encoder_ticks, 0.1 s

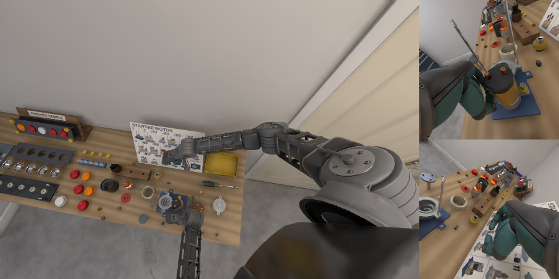R joints 29 30 -63 77 40 -33 4, 519 -108 173, 0 1 -100, 77 63 0, 5, tips 18 32 106, 18 62 108, 6 43 74, -10 40 66. L joints -3 3 -49 69 -42 -67 116, 352 56 66, 11 -10 -99, -68 -73 0, 0, tips 19 -35 105, 19 -57 109, 7 -44 69, -10 -42 62. Torso joints 744. Base. Camera 200 -46 1027, 28 -32 -90, -75 -66 0
2377,2394,1336,2922,2502,1672,2098,5,18,32,106,18,62,108,6,43,74,-10,40,66,2019,2077,1496,2830,1572,1282,3372,0,19,-35,105,19,-57,109,7,-44,69,-10,-42,62,744,0,0,2048

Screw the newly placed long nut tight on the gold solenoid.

2377,2394,1336,2922,2502,1672,2098,5,18,32,107,18,62,108,6,43,74,-10,40,66,2019,2077,1495,2829,1572,1283,3372,0,17,-43,102,20,-50,105,7,-44,69,-10,-41,62,744,0,0,2048
